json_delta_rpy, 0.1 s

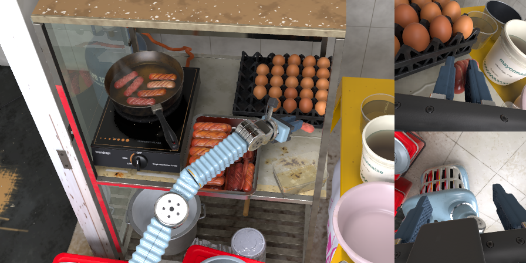R 424 -202 276, 0 0 -100, 0 -100 0, 94. L 861 397 106, 89 7 -46, 13 -99 10, 20. Camera -12 -466 1518, 33 56 -76, 81 -58 -7

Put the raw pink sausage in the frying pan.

{"left": {"position": {"x": -0.5, "y": -0.5, "z": 4.6}, "grip": 0.20}}
